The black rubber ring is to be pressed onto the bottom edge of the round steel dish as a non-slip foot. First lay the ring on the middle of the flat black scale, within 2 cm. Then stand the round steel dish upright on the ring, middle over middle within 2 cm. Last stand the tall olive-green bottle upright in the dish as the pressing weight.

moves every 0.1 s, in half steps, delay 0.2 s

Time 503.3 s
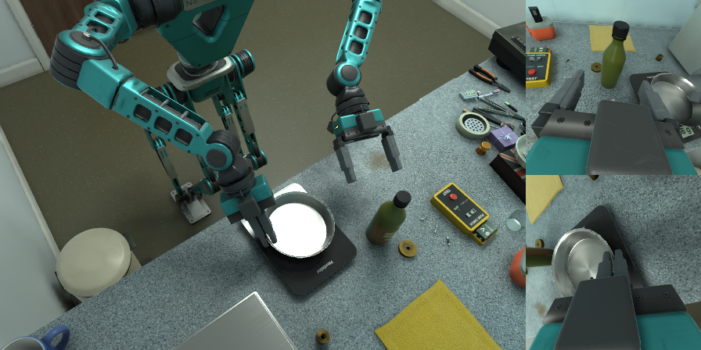C557 R513685328545576453411534469007e426621385 L567667358528537411405500470094e570627475

L523528433500500498490
R498500500 L521528433
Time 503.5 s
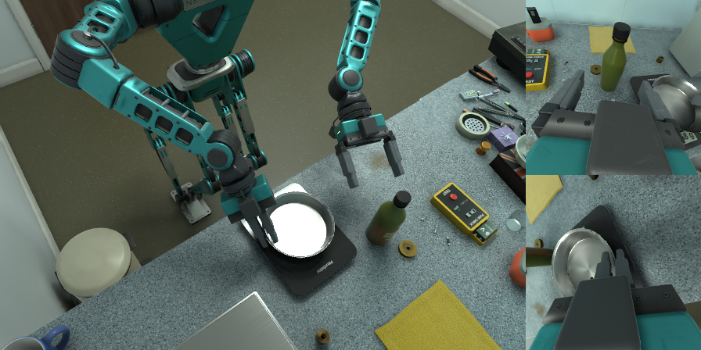C557 R513685328544576453411533469021e426621385 L569669352528536411405499470094e566631469

R498498502 L519526439500500500474
R490486508 L516518451
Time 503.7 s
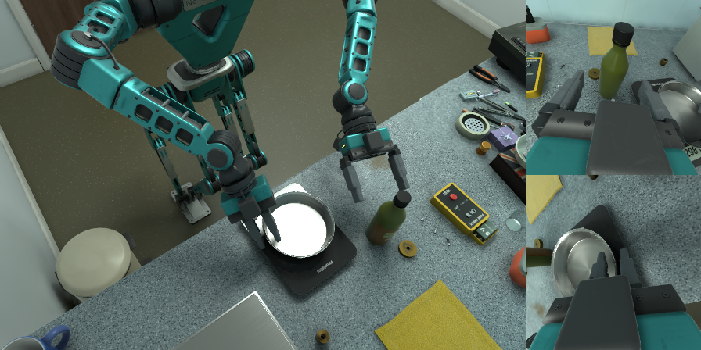C557 R513685328544576453411533469024e426621385 L571672346528536411405500470094e563633466

R483470519 L510510465498500498460
R471452527 L505504482498500498460
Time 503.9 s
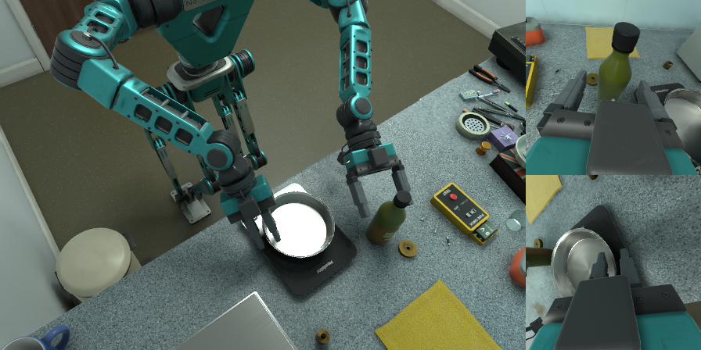C557 R513685328544576453411533469024e426621385 L573675339528536411405500470083e556637460

R461442532 L502502494500500500460
R449434528 L500500500500500500460
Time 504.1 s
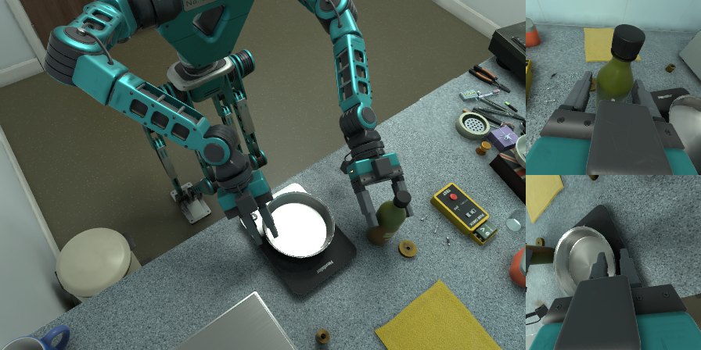C557 R511682330544576453411533469024e423618386 L574676335528536411405500470065e550641456

R441428525 L500500500500500500490
R441432521e431488519 L500500500500500500490
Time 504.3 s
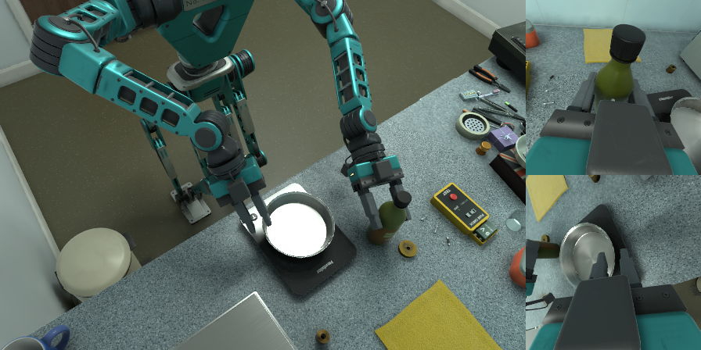C557 R506674335544576452411533469024e413613389 L575676335528536411405500470054e549642455

R447442517 L500500500500500500490
R458456510
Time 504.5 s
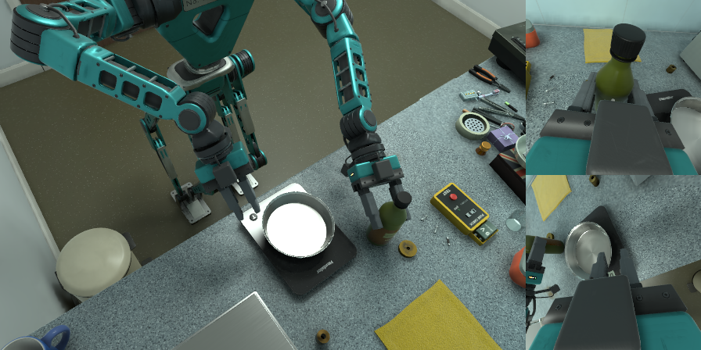C557 R499665337544576452411533469024e405611391 L575676335528535411405500470054e549642455

R470466507 L500498500
R484482505 L500488500
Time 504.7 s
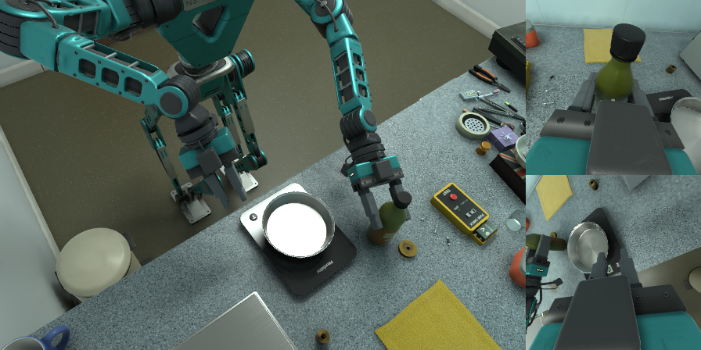C557 R494661338544576452411533469024e402611392 L575676335528535411405500470054e549642455

L500474500
L500456500
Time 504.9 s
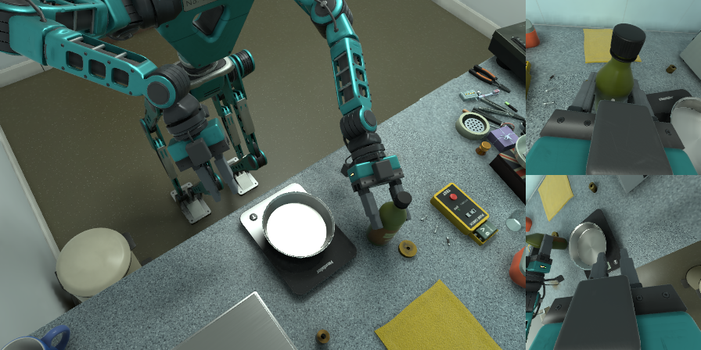C557 R491657339544576453411533469024e399610393 L575676335528535411405500470054e549642455

L498444500
L494436500
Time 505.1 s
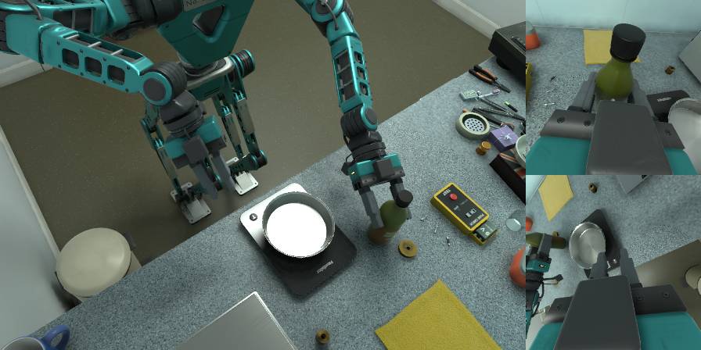C557 R490656340544576453411533469024e398610394 L575674334528536411405500470054e549641455

L488438501
L480450499
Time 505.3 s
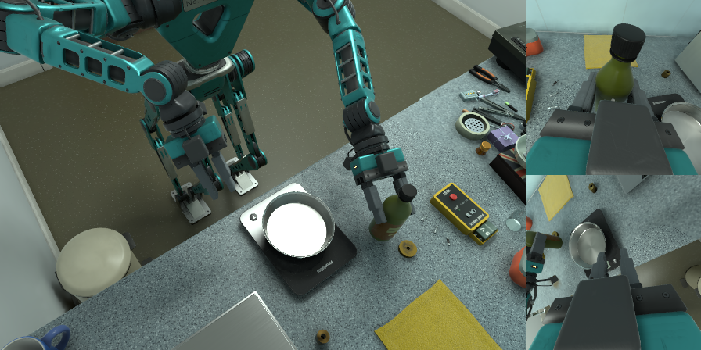C557 R490656340544576453411533469024e398610394 L574668334528536411405500470054e550638456

L474466497
L480482497
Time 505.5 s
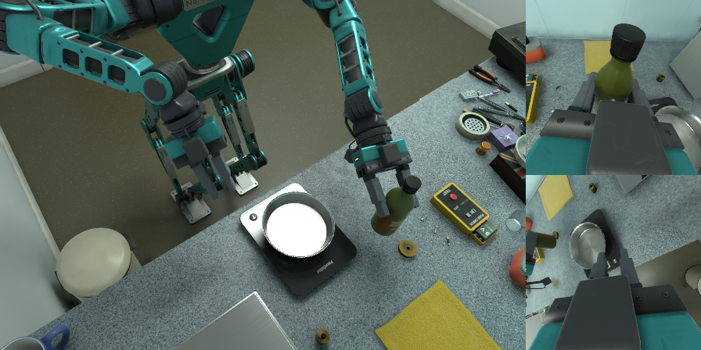C557 R490656340544576453411533469024e398610394 L573660335528536411405500470054e549633457

hold
hold
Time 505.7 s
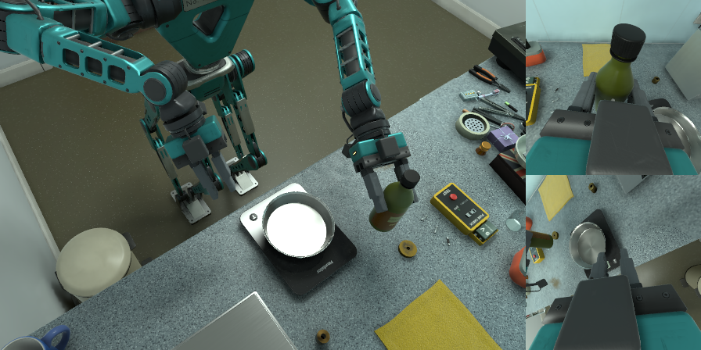C557 R490656340544576453411533469024e398610394 L570657334528536411405500470054e548631456

hold
L480496501500504500500
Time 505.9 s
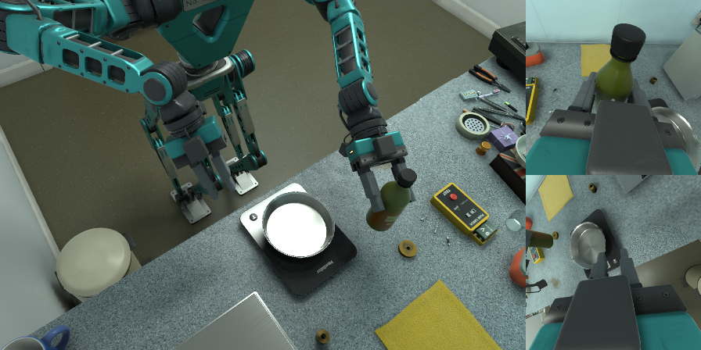C557 R490656340544576453411533469024e398610394 L569657334528536411405500470054e548631456

L454494500500506500500
L430492497500508500500
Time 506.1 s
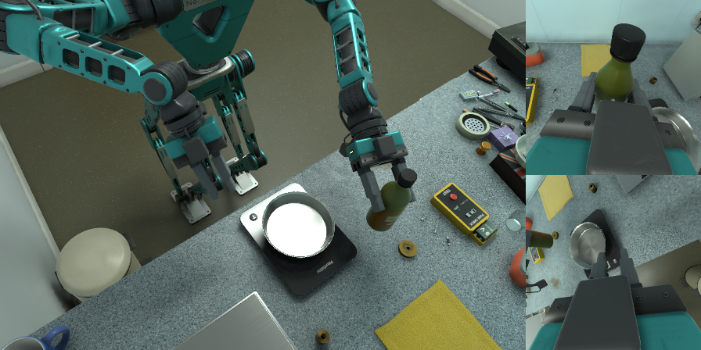C557 R490656340544576453411533469024e398610394 L569657334528536411405500470054e548631456

L412492496500512500500
L400490497500516500500
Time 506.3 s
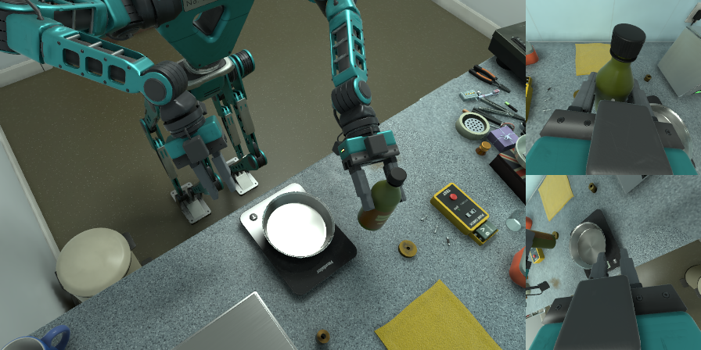C557 R490656340544576453411533469024e398610394 L560656334524536410403500474054e547628457

L392494495500516500500
L396508495500516500500
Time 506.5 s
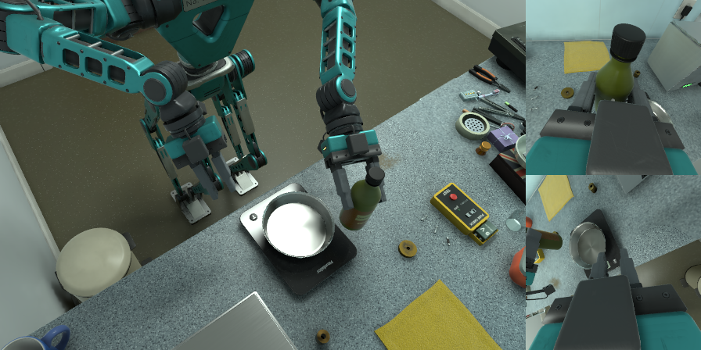C557 R490656340544576453411533469024e398610394 L549655334519536409402500480054e546625457

L408524496500516500500
L440536499498510500500
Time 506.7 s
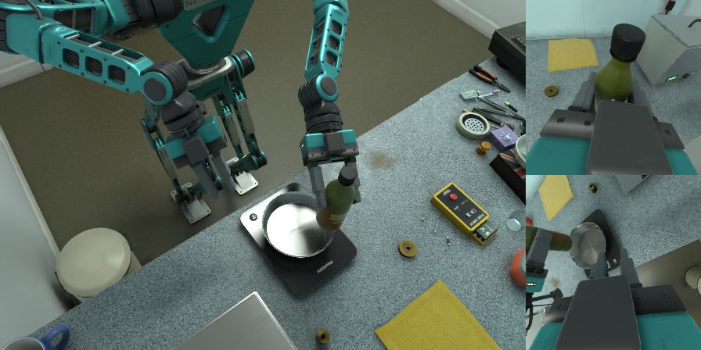C557 R490656340544576453411533469024e398610394 L537656333514536408401500486054e543624455

L468542500
L490538500
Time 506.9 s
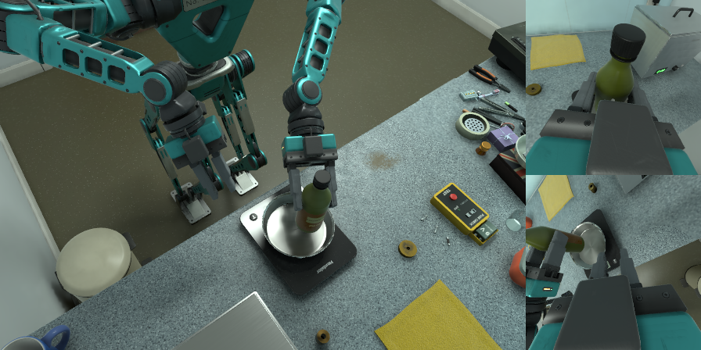C557 R490656340544576453411533469024e398610394 L531659333510536407401500489054e542625455

L498530500
L502518502
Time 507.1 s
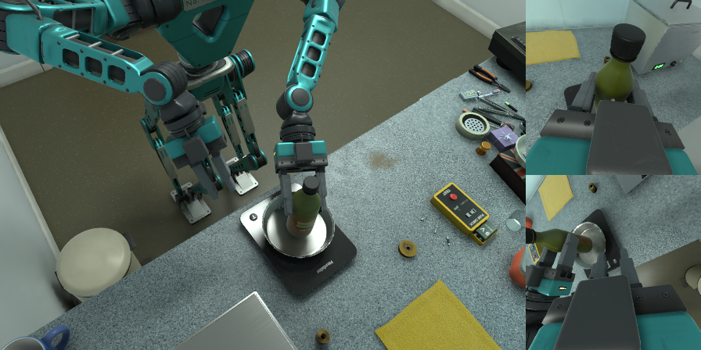C557 R490656340544576453411533469024e398610394 L528663333509535407401500490054e541628454

L500508502
L500504500
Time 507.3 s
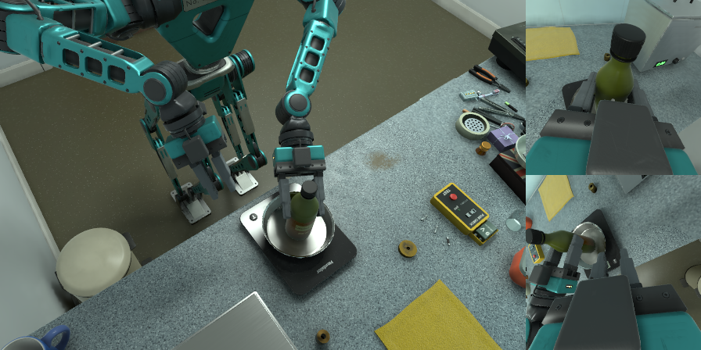C557 R490656340544576453411533469024e398610394 L528667333509535407401500490054e541630453

hold
hold
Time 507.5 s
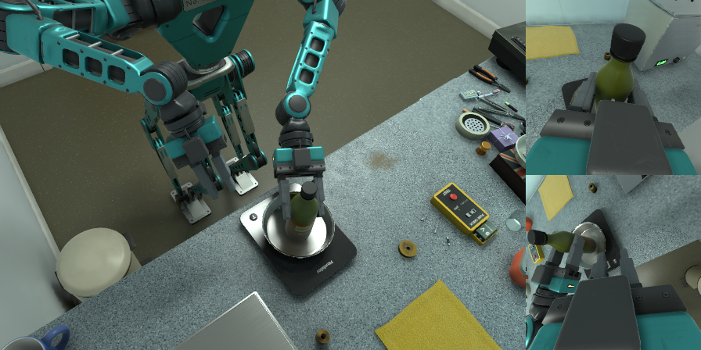C557 R490656340544576453411533469024e398610394 L528667333509535407401500490054e542631453

L500502500502500500527
hold
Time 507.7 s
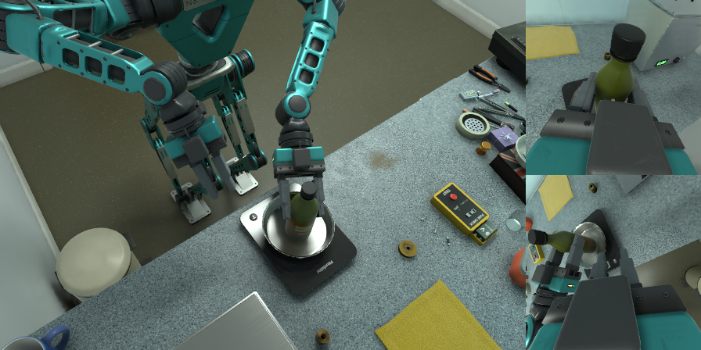C557 R490656340544576453411533469024e398610394 L528667333510535407401500490054e541631453

hold
hold
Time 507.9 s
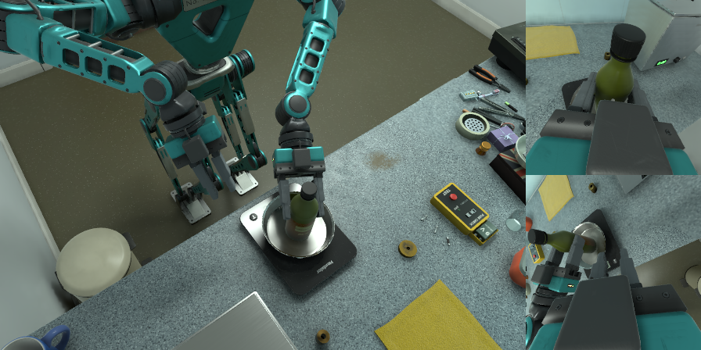C557 R490656340544576453411533469024e398610394 L528667333510536407401500490055e541630453

hold
hold
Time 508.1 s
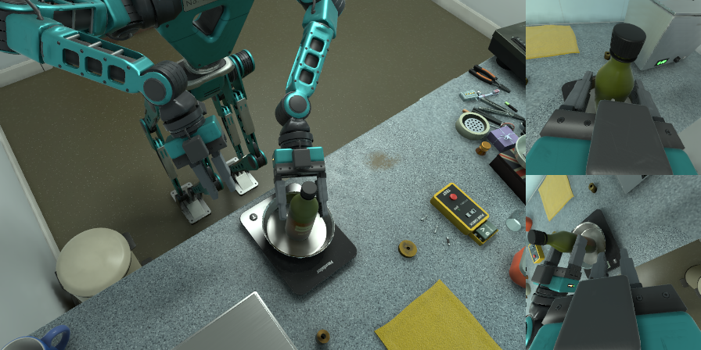C557 R490656340544576453411533469024e398610394 L528667333509536407401500490077e541630453

L500498504500500500511
L499492518
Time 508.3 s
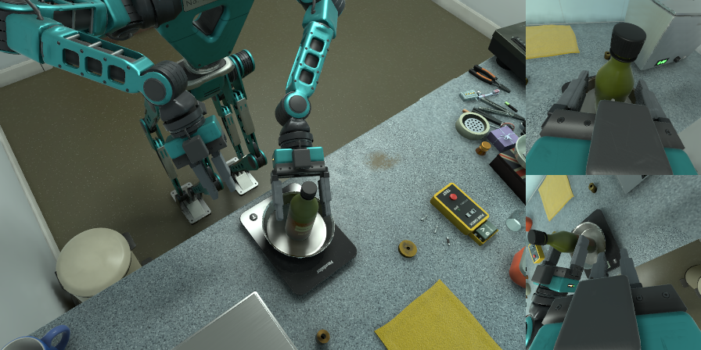C557 R490656340544576453411533469024e398610394 L528667333510536407401500490081e541630453

L498482536500500500505
L495468554
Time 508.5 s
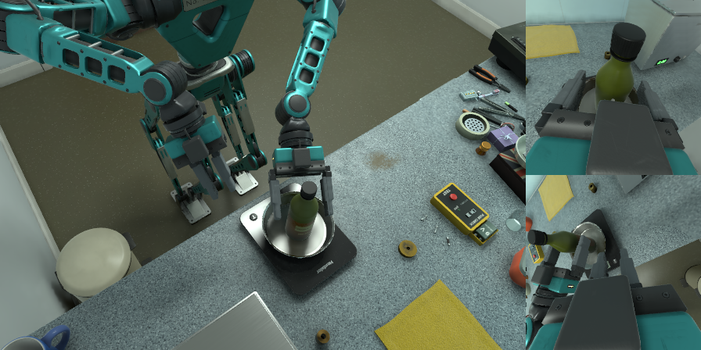C557 R490656340544576453411533469024e398610394 L528667335510536407401500490092e543629454

L491456567
L491446572
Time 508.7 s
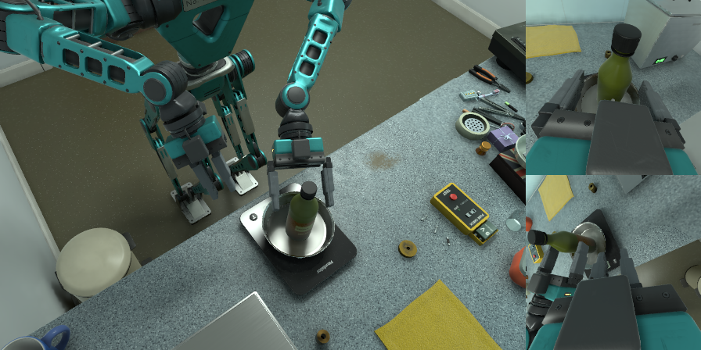C557 R490656340544576453411533469024e398610394 L528665339510536407401500490094e545627456

L492438576
L492440574
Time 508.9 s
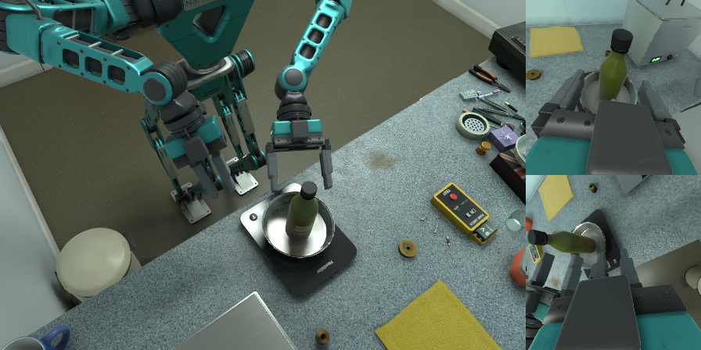C557 R490656340544576453411533469024e398610394 L527659346510536407401500490094e551622461

L493448566
L494460550
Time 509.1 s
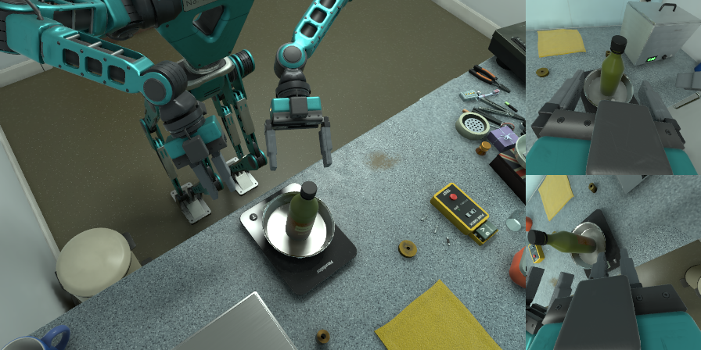C557 R490656340544576453411533469024e398610394 L526652355510536407401500490094e555615467

L496470534
L497484518500500500500
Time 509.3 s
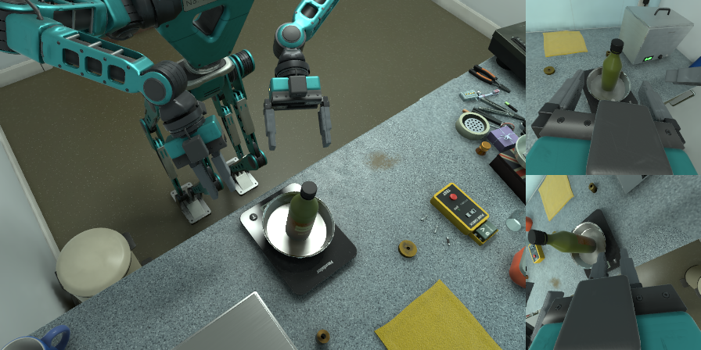C557 R490656340544576453411533469024e398610394 L525646363509536407401500490094e558608474

hold
hold
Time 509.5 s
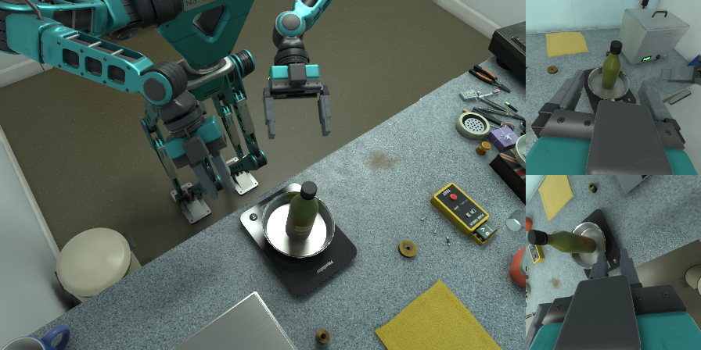C557 R490656340544576453411533469024e398610394 L525644365510536407401500490094e559607476

hold
L500500500
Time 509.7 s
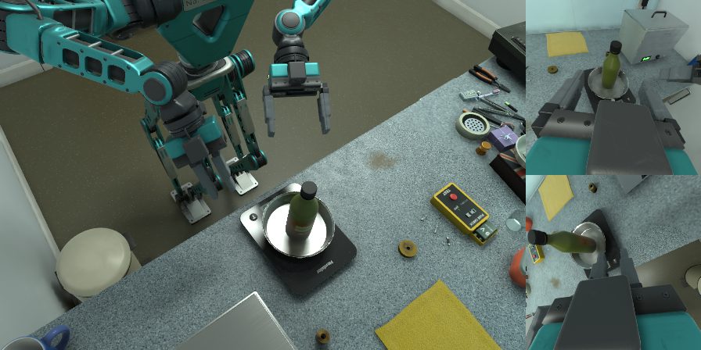C557 R490656340544576453411533469024e398610394 L525644365510536407401500490094e559607476

hold
hold
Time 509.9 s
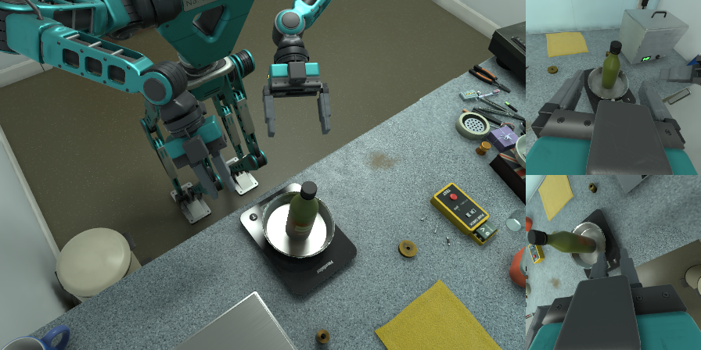C557 R490656340544576453411533469024e398610394 L525644365510536407401500490094e559607476

hold
hold
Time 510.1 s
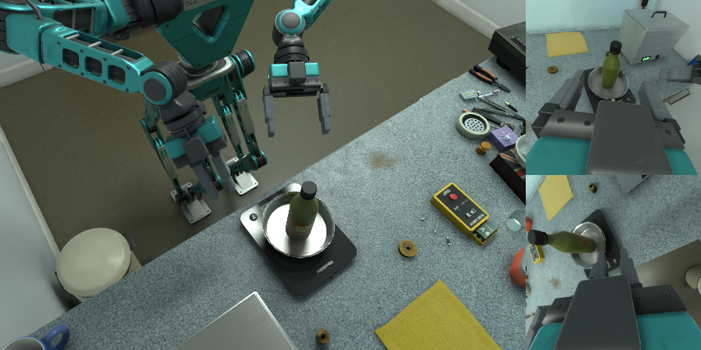C557 R490656340544576453411533469024e398610394 L525644365509536407401500490094e559607476

hold
hold
